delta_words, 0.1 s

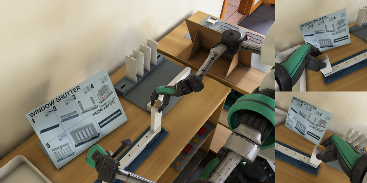R 82 970 823, -29 93 -23, -78 -9 61, 16, tips 16 30 126, 21 62 126, 3 60 126, -13 77 122, -27 79 109. L -128 967 570, 18 93 33, 76 9 -65, 17, tips 17 -29 126, 21 -61 126, 4 -60 125, -12 -77 121, -28 -79 109. Base. Camera 1174, 0 72 69, 100 0 0

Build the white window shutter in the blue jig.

R right 0 close 15t500524493i500490497m501488495l500500500 L down 1 tipaway 0 close 17t497497496i500501499m500501497r500501500l501500500 B500500500
